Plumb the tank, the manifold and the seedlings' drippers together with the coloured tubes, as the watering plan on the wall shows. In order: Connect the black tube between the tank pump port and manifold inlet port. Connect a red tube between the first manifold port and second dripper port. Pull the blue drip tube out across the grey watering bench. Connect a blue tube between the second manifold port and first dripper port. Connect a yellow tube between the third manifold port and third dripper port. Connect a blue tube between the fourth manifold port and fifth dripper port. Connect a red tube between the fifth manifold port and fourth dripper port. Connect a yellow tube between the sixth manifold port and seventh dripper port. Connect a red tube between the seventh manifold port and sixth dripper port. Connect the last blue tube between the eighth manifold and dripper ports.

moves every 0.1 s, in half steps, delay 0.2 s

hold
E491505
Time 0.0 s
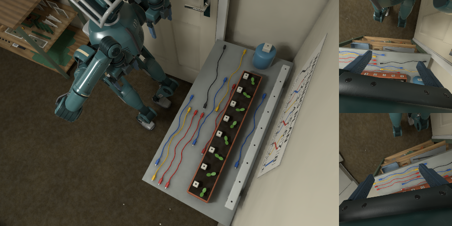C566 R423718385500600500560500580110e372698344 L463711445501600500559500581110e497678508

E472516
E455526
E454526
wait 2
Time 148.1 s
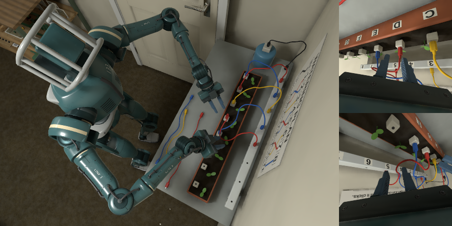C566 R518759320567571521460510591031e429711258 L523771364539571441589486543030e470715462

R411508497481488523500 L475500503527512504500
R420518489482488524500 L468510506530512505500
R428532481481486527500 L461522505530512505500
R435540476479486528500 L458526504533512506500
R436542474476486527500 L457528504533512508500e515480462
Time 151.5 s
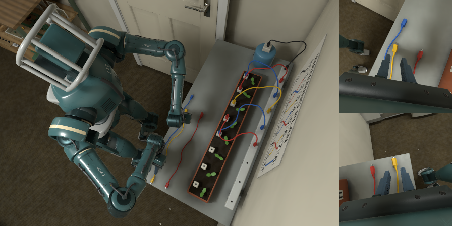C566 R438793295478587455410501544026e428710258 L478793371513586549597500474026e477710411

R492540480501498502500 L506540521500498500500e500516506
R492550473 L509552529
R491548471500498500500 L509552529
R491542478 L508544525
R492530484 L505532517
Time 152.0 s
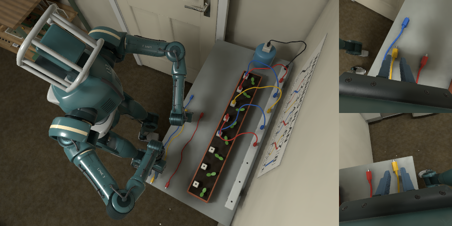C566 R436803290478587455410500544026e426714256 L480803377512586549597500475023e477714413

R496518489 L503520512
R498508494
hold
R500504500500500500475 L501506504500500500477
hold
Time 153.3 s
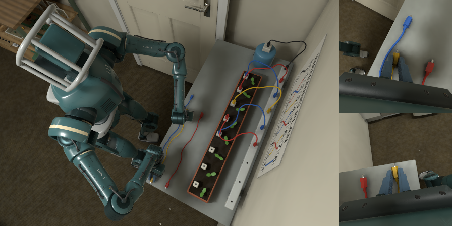C566 R434808287478587455410500543015e424717255 L480808380512587548597500475014e477718415

R512456525520500492500 L493458471478500504500
R517440532527500487500 L490442459471498507500
R524438529528502484500 L495438448467496504500e506460532
R532442520528506483500 L497446439466494501500
R539448506527510481500 L504456428467490498500
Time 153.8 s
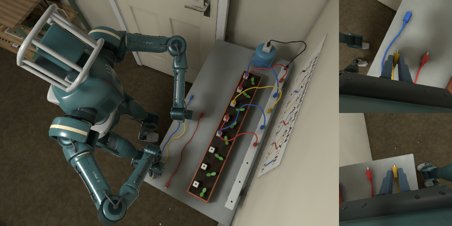C566 R437799292485594468410501543015e418712250 L479800374509593534597500476014e479713421

R546452492526512479500 L510466421468486495500
R550456485525512477500 L512470418467484492500
R550456485523514478500 L512470418467484492500
R550456485523514478500 L512470418467484492500e499494481
R552456484523514478500 L514470417468482491500
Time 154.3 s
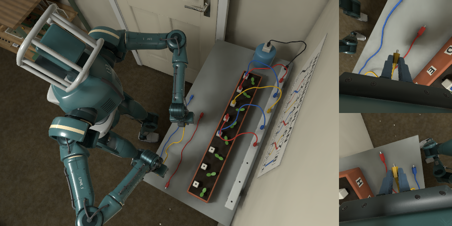C566 R448785293503600493415506552015e402706243 L481788354510599505599491488014e479709422

R551456482523514478500 L514468417468482491500
R551454482523516478500 L514468417467484492500
R550454485523516478500 L515468419466484490500
R552454484523514478500 L515466419468484489500
R552454484523514478500 L513466419468484491500
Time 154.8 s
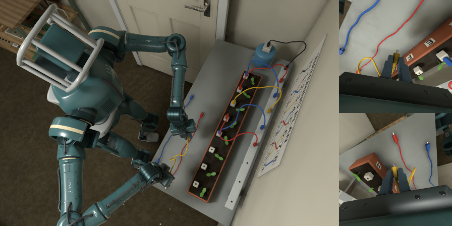C566 R464771287527595514426511567015e387704239 L485779329520594474598482511014e478710415

R552454484523514478500 L514466421467484492500
R561460485523512478500 L514472432468484491500e493512477
R571468485522512479500 L515478445469484493500e494510481
R584480488520510481500 L515488462473486496500e497518497
R595490490520508481500 L517496478475486497500e498526507
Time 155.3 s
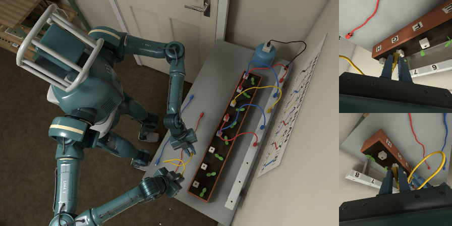C566 R477760283546584528436510577015e384704239 L488770310532583453593481530014e476712409

R604494491520508479500e560506511 L516498487475488497500
R604498491519508482500e565512517 L514500492478488498500
R603500500517508483500e571518521 L516500492478488498500
R601502511516506485500 L516502492480490497500
R596504526513504489500 L518502491482490498500
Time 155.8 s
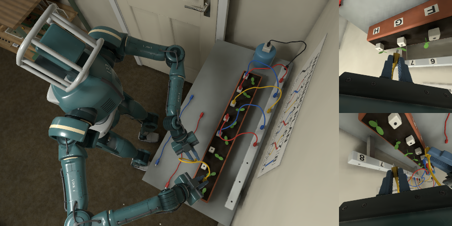C566 R504756279563568538445505583015e398706241 L492769303541569440588488546014e476718410

R592508541509504490500 L520500490484492498500
R589510551507504491500 L518502491486492497500
R589510555508504493500 L517502493487492499500
R586510554506504493500e574522561 L516502492487494499500
R577510549504502494500e566520564 L516502492488494498500
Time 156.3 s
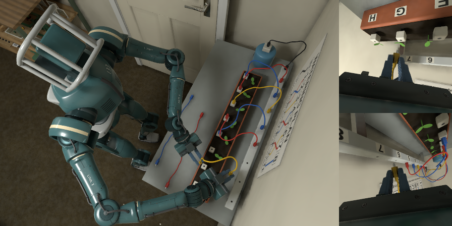C566 R530758286572556542449502586015e419714251 L497769300548557433583495555014e474727411

R558508537505502496500 L510502494491496499500
R536506526 L507500495496498500500
R519502514 L504500499497498499500
hold
hold
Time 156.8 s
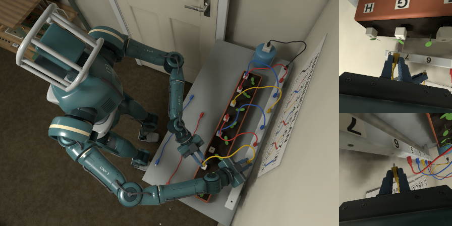C566 R549760298575550543451500587015e435719267 L501769298551550430581500559014e472731411

hold
R497508499 L500508500
R497514499 L500518500
R497522499 L498526501
R498526501501500497500 L499532503
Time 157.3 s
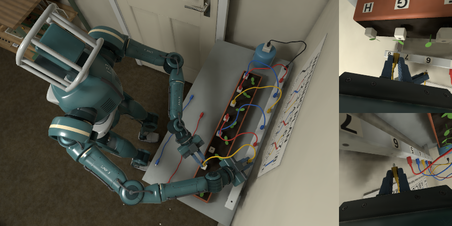C566 R549761298575551542451500587015e435720267 L501771298552550430580500560014e472732411

R498528501 L501532502
R500528500500500500500 L500530500
R500528500 L500528500
R498532501 L500530500
R500534500 L500532500e497508497
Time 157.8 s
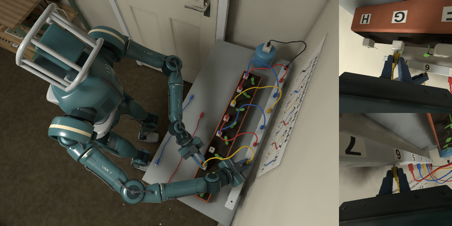C566 R549767298576549543451500587015e435725268 L501778298552549430580500560014e470737410

R500534500 L500530500
L500528500
hold
R500522500 L500522500
R500514500 L500514500
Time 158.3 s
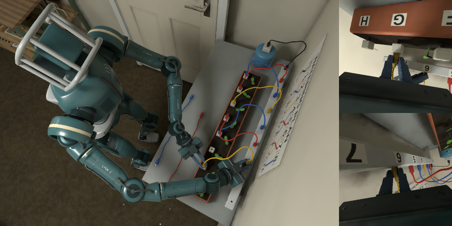C566 R549769298577548543451501587015e435727269 L500779299553547429580499560014e469739410

R500506500 L500506500
R500500500 L500500500
R500498500 L500498500
hold
hold
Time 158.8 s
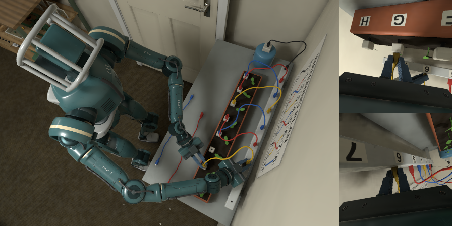C566 R549769298576550543451500587015e435726268 L501779298552550430580500560014e470738410

hold
hold
R497496499
hold
hold
R498498501
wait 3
R498498501500500500516 L500498500500500500516
hold
hold
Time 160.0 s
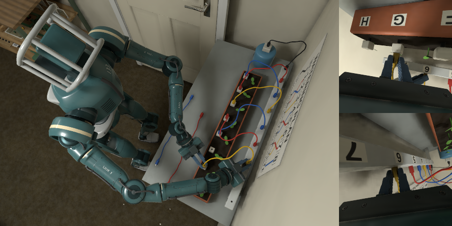C566 R549769298575550543451500587016e435726268 L501779298551550430580500560014e470737410

hold
L499502503
R491494495 L494494507
R480482487 L490486513
R460472475499500503500 L485480517506504500500
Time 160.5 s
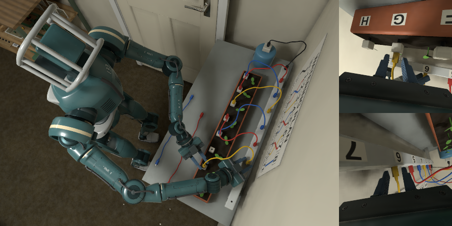C566 R548768297575550543451500587031e434725267 L500778299551550430580500560030e470737411

R441468465495498504500 L482478520512506502500
R427470456493496505500 L483482516516508502500
R419474453494496507500 L486490508520510501500
R415478450493496509500e429462446 L490494502522512502500
R414480450490496508500e425462452 L490494502522512502500
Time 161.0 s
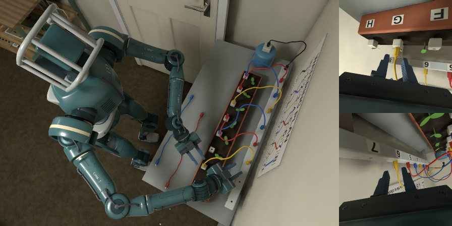C566 R534761289573554542450502586031e423719255 L496774303548557433583495555030e473731414

R411484460491496510500e424468459 L489492504520510503500
R407488472488494513500 L486492503520510503500e506458487
R403494489484494515500 L488490503518510502500e504460483
R399500501483494516500 L487490505516508502500
R398504508481492518500 L485490506516508502500
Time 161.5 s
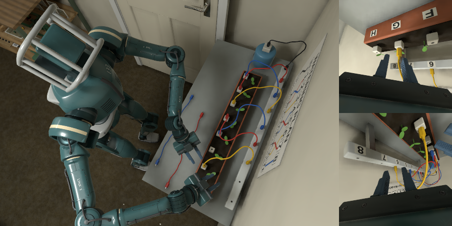C566 R506756279565566538446505584031e399707242 L493772304539571442589486543030e476718409

R399504510482492520496 L484488504516508502496
R407508509480492521500 L489494511518510502500
R421514508478492520500 L492500518520512501500
R444524510478490521500 L498510533525512503500
R464532508479490523500 L502518544529514503500
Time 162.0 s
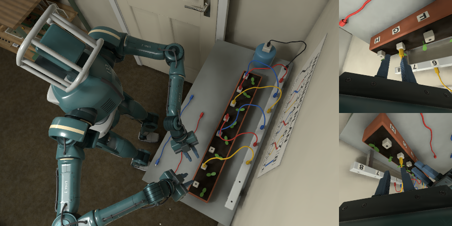C566 R482757282552580530440509579027e386705239 L490770306534579450592481533026e476712407

R475536508478492521500 L507524551531516503500e502482506
R479536506477492522500 L509526555531518503500e503482507
R481536506477490522500e544498508 L509524556531516503500
R481534506477492522500e545494510 L508524557532516505500
R481534506478492521500e546492512 L509522555531518503500
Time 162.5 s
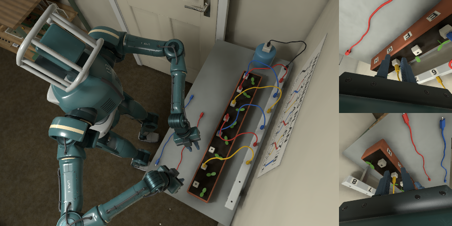C566 R473767284531594515431512572027e390704240 L491776320526592470596476512026e477707409

R481536506478492521500 L509526556533518502500
R481534506477492522500 L509524555533516502500
R479534506477492522500 L507522555531516503500
R479534506478492521500 L508522557532516505500
R481534506478490520500 L509522556533516502500
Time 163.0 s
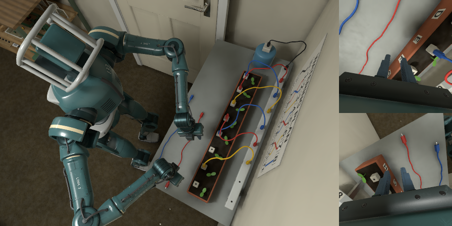C566 R468776286510599496423510563027e403704243 L493782335521598495597478489026e477706409

R481532506478490521500 L509522555533516502500
R481532506477492522500 L509522556533516502500
R481532506477492522500 L510520556531516503500
R483530505478492520500 L511520556531518503500e497500488
R483530505480492519500 L511518554531516503500
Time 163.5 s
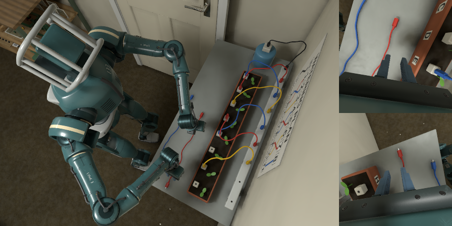C566 R462786287489596473416506554027e420706252 L496789352521595524593488466026e476708408

R483528505480492519500 L509516550529514502500
R487522505484494515500 L507514540522512502500
R491514504489496511500 L506508526516508502500
R494506502 L503504512509504501500
R498502501499500503500
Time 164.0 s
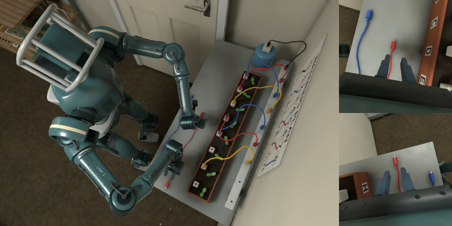C566 R458792288478588458412501548027e429710259 L499793364523588542589499454026e476708406

L500500500
hold
L500500500
hold
hold
R500502500
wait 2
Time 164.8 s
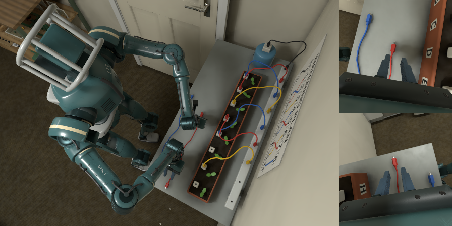C566 R458793289476587456412500548027e431711260 L499793365524587544588500453026e476709406

hold
R498510494 L501512508
R495524487 L504524516500498500500
R489538478500498500500e494512496 L507540523
R487548473e491514493 L507552529500496500500
R487548473 L507552529
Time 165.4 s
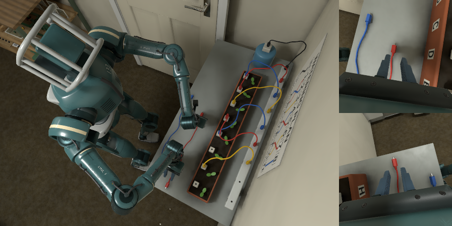C566 R457797287476587456412500548027e430713259 L499797367523587544588500453026e476712407

R489542477 L510542524
R493530483 L507530519
R494520490 L504520511
R498510494 L502510506
Le500494494
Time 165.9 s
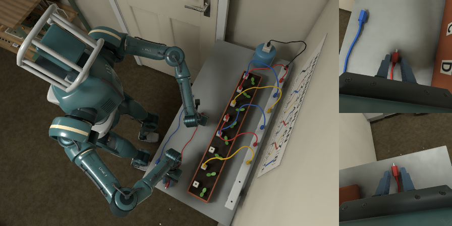C566 R454807281476587456412500547027e428717258 L501808373522587544589500455026e476718409

hold
R500502500500500500473 L501502502502500499474
hold
hold
L502502499
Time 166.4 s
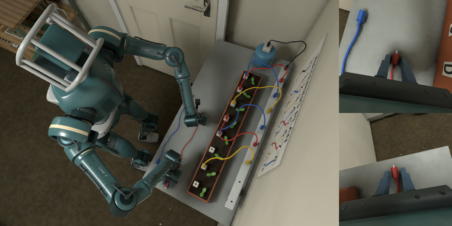C566 R453808280476587456412500547020e427717258 L501809374522586545589500455020e476717409

hold
hold
R504492505503498497500 L497492493494500502500
R509478512510498494500 L494478485487500505500
R514458525520500490500 L488458475480500508500
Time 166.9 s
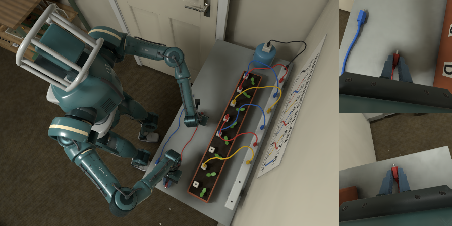C566 R453808280476587456412500547015e427717258 L501809374522587545589500455014e476717409

R517442532525502488500 L482444466475500512500
R518438529526504485500 L484442459470496512500
R520442524525506481500 L487448458470492510500
R522452513522508479500 L493458455471488503500
R522458502522512479500 L498468456471482498500
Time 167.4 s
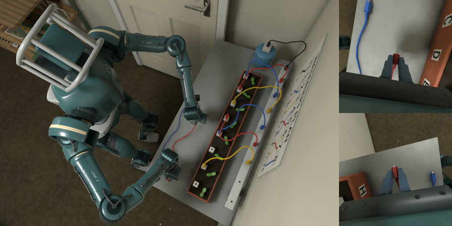C566 R458793288489597477413502549015e418709250 L498794364513597522591498458014e479709419

R521462494520516479500 L500474457471480497500
R522462491517516478500e452484476 L503474458471480497500e502490516
R523462493517514478500e456486481 L504474455471480497500
R521462494517514478500e457492483 L504474455471478497500
R521462494517516478500 L502474456471478497500
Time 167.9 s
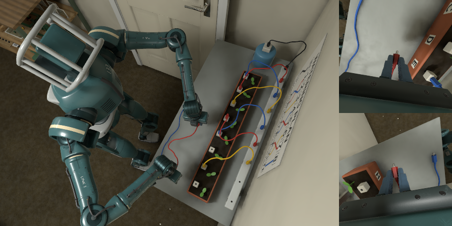C566 R464783287507600493420509560015e408706245 L497787353513599499596487475014e479707423

R523462493517516478500 L502474456472480494500
R523462493517516478500 L503474458472480494500
R522462491517516478500 L503474458471480497500
R522460491517514478500 L505474457471480497500
R523460493519514477500 L504472455471478497500
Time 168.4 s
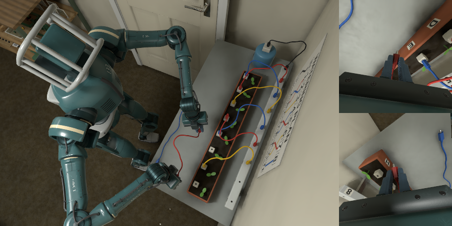C566 R470772285528596507433514573015e396705241 L498780341519595475598480500014e479707426

R523460493519516477500 L505472457472478494500
R524460490517516478500 L505472457472480494500
R530464490515514479500 L506474461473482496500
R542470492515514479500 L508478467473482496500
R564482494516512481500 L513486473473484498500
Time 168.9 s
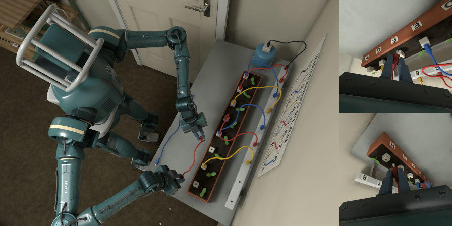C566 R477761283549586516448514584015e385705239 L499772329530584456595480525014e479709427

R582492495516510481500 L516496481475486497500
R593498495514508481500e555500508 L520500486477486496500e497524510
R599502495514508481500 L521502487478488498500
R602502496514510481500 L522502489478488498500
R602504496513510484500 L522502489478488498500
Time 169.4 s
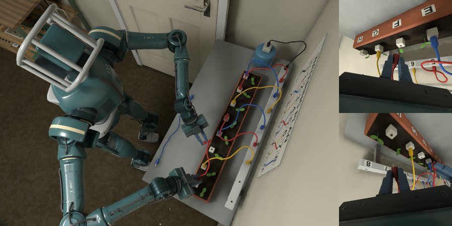C566 R498758280565572522459510591015e392705240 L503769323539571442589486543014e479715428

R602502496513508484500 L519502488478488498500
R601502494514508481500e566518530 L519502488480488497500
R597502494513508484500 L519502488480488497500
R588502495511508485500 L517502489480490497500
R568504497510506487500 L512502493484494498500
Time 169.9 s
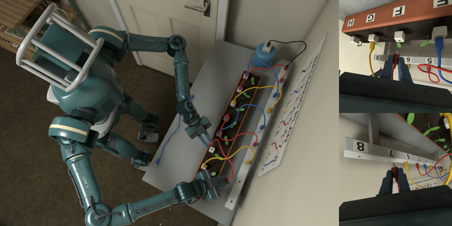C566 R528758278579556525468503595015e414711248 L510769319548556433583496556014e476727430

R544502498505504491500 L509500496491496499500
R521500498503502497500 L504498499496496500500
hold
hold
R500500500
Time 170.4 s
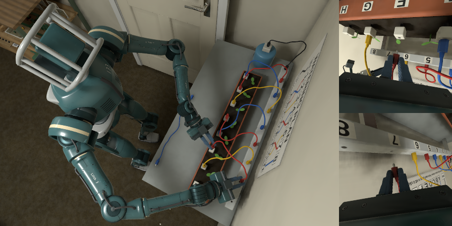C566 R539759278583550525471500596015e421716253 L512770318552550431580500560014e474732430

L500502500
R501506502 L500508500
R499514503 L498514501
R498524501 L498524501
R498532501 L498532501
R499534503 L498534501
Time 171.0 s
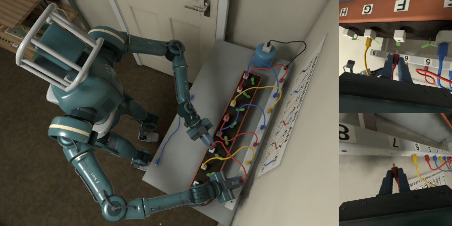C566 R539761278583550525471500596015e421717253 L511772318552550431580500560014e474733430

R500530500 L501530502
R500528500 L500528500
R500530500 L500532500
R502534499 L500534500
R502536499 L502532499
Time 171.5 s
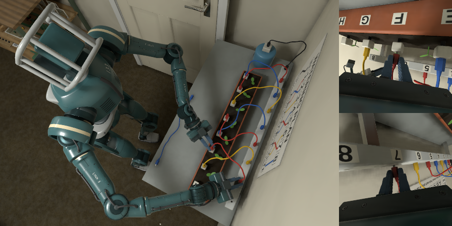C566 R538767278584549525472500596015e421721255 L511779318552549430580500560014e471738429

Re505502502 L502530499
Le505498496
R502522499 L502524499
R502516499 L502516499
R502508499 L502508499
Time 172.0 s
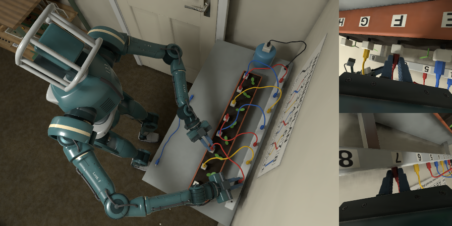C566 R538769278584548525472500596015e422722255 L511780318553548430580500560014e471740429

R502500499 L500502500
R500498500 L500500500
hold
hold
hold
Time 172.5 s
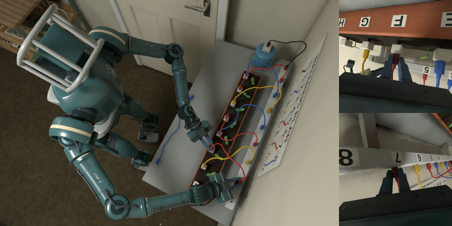C566 R538769278583550525471500596015e422721254 L511780318552550430580500560014e472738429

R500498500500500500516 L500500500500500500516
hold
hold
hold
L500498500
R490494497 L496492506502502499500
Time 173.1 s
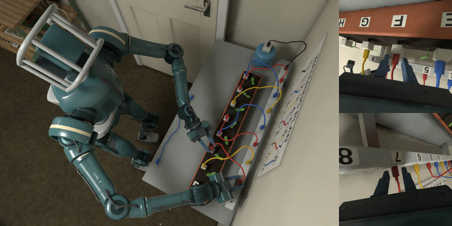C566 R538768278583550525471500596031e422721254 L511780318552550430580500560030e472738429

R476484494498500501500 L490484513
R453476495495498504500 L483478517507504502500
R428474498493496509500 L480474519512506502500
R410478501488494513500 L480476514518508502500
R399484506485490517500e432464465 L480484510522512502500
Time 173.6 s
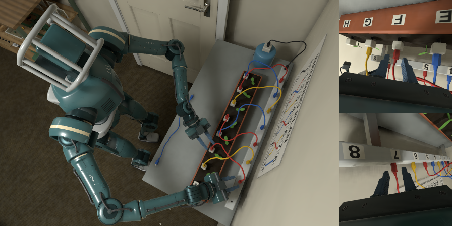C566 R531764277582552525470501595031e417716251 L509776321550553431582498558030e473735432

R395488507484490519500e434464470 L483488507525514503500
R394488510485490521500 L483488505525514503500
R394490510485490521500 L483488505525514503500
R394488510484490519500 L483488505527514502500e510442481
R397490511482488520500 L484490508527514502500e507446480
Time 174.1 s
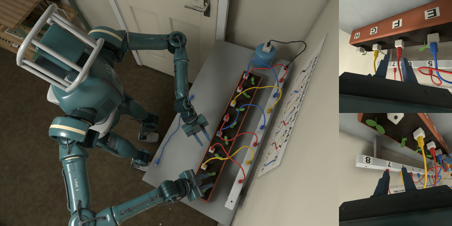C566 R500760280568570522461509592031e395706241 L503771324540569440589487545030e478718430

R404496512483488522496 L484492515527514502496e504458483
R421508518482488524500 L483502528527514504500e502466495
R439522526480488525500 L485512543529516503500e501470504
R452532532480488525500 L486520557531516503500e502474510
R460538535480488525500 L486526563533516502500
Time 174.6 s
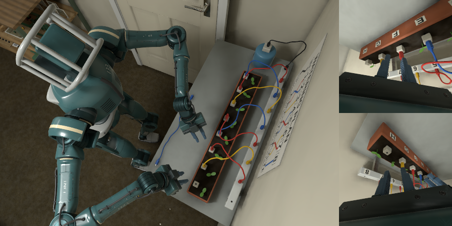C566 R478759284553583516451514586027e384704239 L499770329532582453594480529026e479708427

R465538536480488525500 L485526566534518504500
R466538535478486526500 L485526566534518504500
R466538535478486526500 L486526568534516504500
R466536535480488525500 L485526566533516502500e499482503
R466536535480488525500 L485526566533518502500
